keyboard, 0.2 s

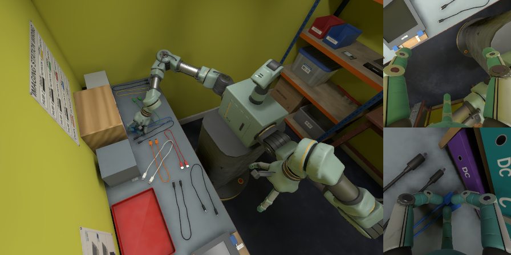R -261 903 574, -48 84 -25, -77 -27 58, 18, tips 0 -17 133, 15 8 132, -15 9 132. L 316 589 172, 0 100 0, -50 0 87, 142, tips 0 82 147, 71 -41 147, -71 -41 147. Base. Camera 1714, 7 82 56, 100 -9 0

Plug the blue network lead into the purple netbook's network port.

R> f2 L> d1
